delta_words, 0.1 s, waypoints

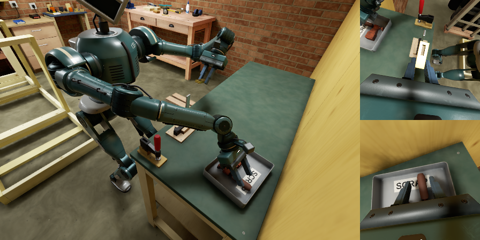R 245 520 308, 48 76 -45, -70 2 -72, 47. L 121 354 681, -42 74 -52, -78 0 62, 22. Base. Camera 568, 3 66 75, 100 -4 0

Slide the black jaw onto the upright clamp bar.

R left 18 up 36 away 9 ccw 6 L right 0 tipaway 0 close 22 B500500500
